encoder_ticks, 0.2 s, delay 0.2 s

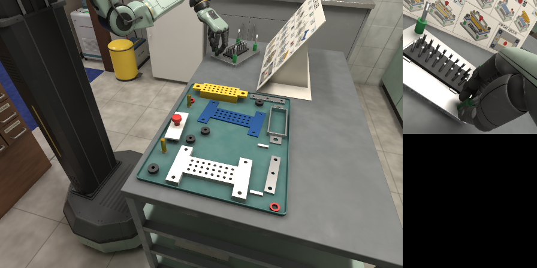R joints -63 14 92 -37 -98 75, 418 398 924, 0 1 -100, 94 -35 0, 7, tips 20 43 149, 31 69 150, 8 70 149, -13 52 68. Torso joints 768. Camera 703 -604 1370, -24 70 -68, 94 34 1
1332,2204,3095,1628,932,2906,7,20,43,149,31,69,150,8,70,149,-13,52,68,768

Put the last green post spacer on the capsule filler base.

1332,2205,3097,1628,931,2905,9,20,42,149,31,70,150,8,71,149,-13,52,68,768
